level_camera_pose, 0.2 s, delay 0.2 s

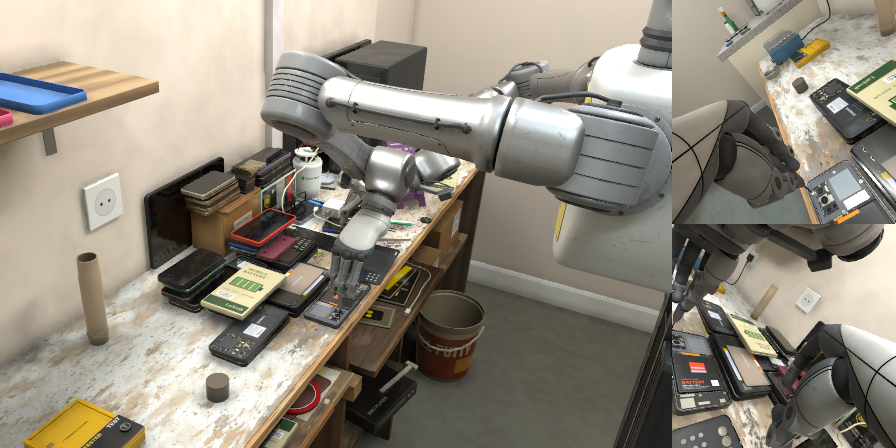R 73 622 1165, -40 91 -14, -86 -42 -29, 12, tips 16 31 122, 18 71 124, 7 47 80, -11 44 71. L 47 629 964, -9 99 -7, 44 10 89, 0, tips 17 -43 133, 26 -59 136, 6 -60 135, -11 -65 130. Camera 710, 2 46 89, 100 -5 0
R518656541460591486414458471012t500500500i500500500m500500500r500500500 L512657491491599493544510589000t500500500i500500500m500500500r500500500

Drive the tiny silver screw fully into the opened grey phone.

Ri500499500r501500500 L512656491491599493541510591000t503487495i497511496m500502499
